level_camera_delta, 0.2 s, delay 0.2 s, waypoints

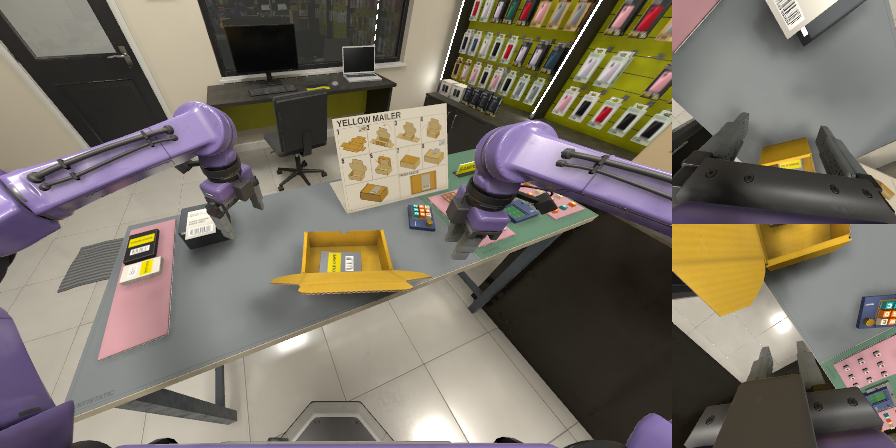R 252 368 294, 0 100 0, 4 0 100, 36. L -216 369 377, 0 100 2, 40 -2 92, 94. Base. Head 0 46. Camera 531, 0 72 70, 100 0 0

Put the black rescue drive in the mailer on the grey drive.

R500500500500499500500 L354502514502541503500 B500500500
